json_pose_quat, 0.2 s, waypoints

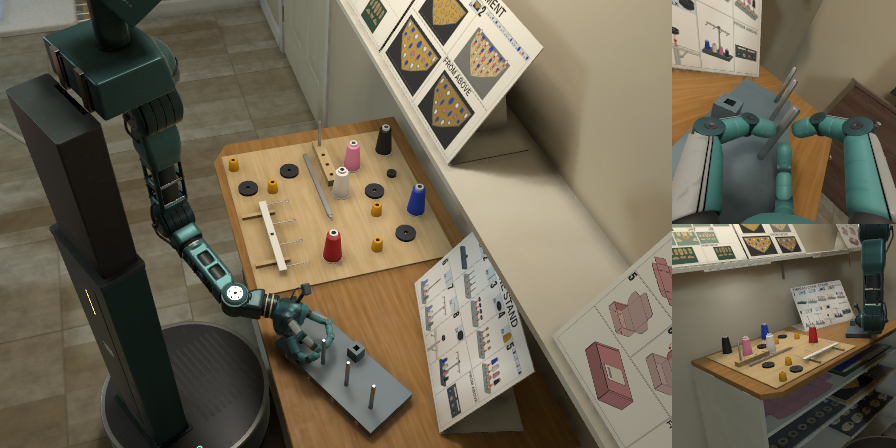R 149 -470 86, 2 -99 -16, -100 -2 -2, 22, tips 0 -19 137, 16 9 137, -18 10 137. Base. Camera -432 -1073 1440, 48 48 -74, 74 -68 4
{"arm": {"position": [0.149, -0.470, 0.086], "rotation": [0.448, 0.540, -0.538, 0.468], "gripper": 0.022, "thumb": [0.000, -0.019, 0.137], "index": [0.016, 0.009, 0.137], "middle": [-0.018, 0.010, 0.137]}, "base": [0.000, 0.000, 0.000]}

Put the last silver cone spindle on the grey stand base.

{"arm": {"position": [0.149, -0.457, 0.099], "gripper": 0.024, "thumb": [0.000, -0.020, 0.137], "index": [0.018, 0.010, 0.137], "middle": [-0.018, 0.011, 0.137]}}
